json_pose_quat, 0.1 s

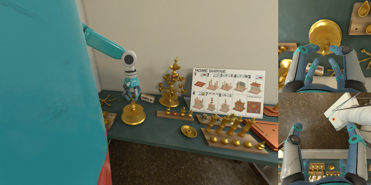R 276 -151 251, 0 0 -100, -8 100 0, 126, tips 0 -73 123, 72 0 123, 0 72 123, -72 0 123. L 317 494 143, 3 -2 -100, -100 -6 -3, 37, tips 0 25 123, 25 0 123, 0 -25 123, -25 0 123. Base. Head 60 28. Camera 121 79 421, 44 76 -47, 87 -50 0
{"right": {"position": [0.276, -0.151, 0.251], "rotation": [0.002, -0.042, 0.999, -0.001], "gripper": 0.126, "thumb": [0.000, -0.073, 0.123], "index": [0.072, 0.000, 0.123], "middle": [0.000, 0.072, 0.123], "ring": [-0.072, 0.000, 0.123]}, "left": {"position": [0.317, 0.494, 0.143], "rotation": [0.005, -0.726, 0.687, -0.017], "gripper": 0.037, "thumb": [0.000, 0.025, 0.123], "index": [0.025, 0.000, 0.123], "middle": [0.000, -0.025, 0.123], "ring": [-0.025, 0.000, 0.123]}, "base": [0.000, 0.000, 0.000], "head": [1.048, 0.492]}

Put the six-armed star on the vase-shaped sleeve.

{"right": {"rotation": [0.001, -0.042, 0.999, -0.001]}, "left": {"position": [0.304, 0.506, 0.166], "rotation": [0.004, -0.726, 0.687, -0.017], "gripper": 0.036, "index": [0.026, 0.000, 0.123]}}
